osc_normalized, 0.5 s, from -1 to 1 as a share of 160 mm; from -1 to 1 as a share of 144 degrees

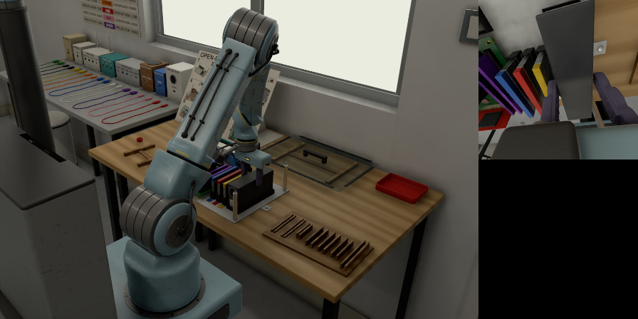R 494 178 83, 0 0 -100, 0 -100 0, 45. Base. Camera -359 -614 742, 64 61 -46, 69 -72 0

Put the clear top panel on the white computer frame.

[0.178, -0.107, 0.302, -0.001, 0.001, 0.062, -0.24, 0.000, 0.000, 0.000]
